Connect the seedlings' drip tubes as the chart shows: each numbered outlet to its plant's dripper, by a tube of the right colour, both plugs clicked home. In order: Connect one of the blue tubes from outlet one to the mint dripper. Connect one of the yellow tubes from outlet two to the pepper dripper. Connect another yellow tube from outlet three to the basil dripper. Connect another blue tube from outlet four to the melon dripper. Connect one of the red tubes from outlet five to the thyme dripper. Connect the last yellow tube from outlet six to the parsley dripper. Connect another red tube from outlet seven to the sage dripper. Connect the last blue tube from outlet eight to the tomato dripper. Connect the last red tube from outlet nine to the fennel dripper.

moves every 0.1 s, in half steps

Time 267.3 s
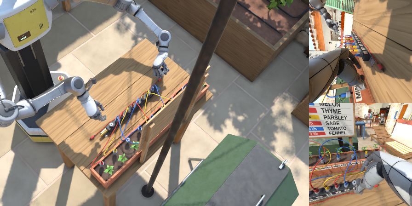C561 R481886437549585518529503404013t516529622i518572624m507547580r489543571e377830403 L564910517549574454568500573010t517468622i518430623m507453580r489456571e493853608

L496546500t501495500i501504500
L496546500t501496500i500504500
L497544501t501496500i500504500
L497542501t501496500i500504500
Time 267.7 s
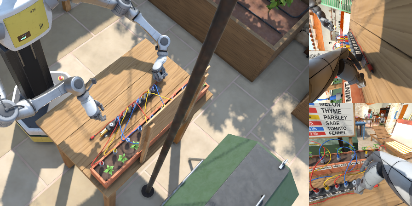C561 R481886437549585518529503404013t516529622i518572624m507547580r489543571e377830403 L564921517549574454568501573003t518462622i519434623m507453580r489456571e491859604

L496538500t501496500i500504500
L495526502t501496500i500504500
L492518503t500496500i500504500
L490508507t501496500i501505500
